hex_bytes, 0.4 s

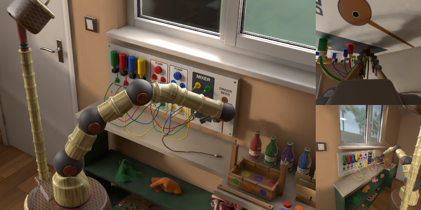R 236 1178 1976, -25 48 84, 51 80 -31, 12. Base. Camera 1346, 0 50 87, 100 0 0

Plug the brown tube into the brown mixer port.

7F280780589783986BF41800800800
